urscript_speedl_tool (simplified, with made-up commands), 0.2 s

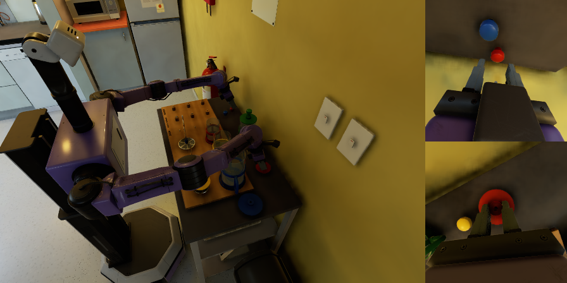R 211 802 654, 35 94 1, 3 0 -100, 25. L 97 778 1114, 39 91 12, -30 0 96, 44. Base. Camera 818, -2 70 71, 100 3 0

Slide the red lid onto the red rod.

right: speedl(in_tool([0.023, -0.001, -0.058, 0.00, 0.00, 0.00]), a=5)
right: rq_move(199)
left: speedl(in_tool([0.000, 0.000, 0.000, 0.00, 0.00, 0.00]), a=5)
left: rq_move(137)
set_base([0.000, 0.000, 0.00])
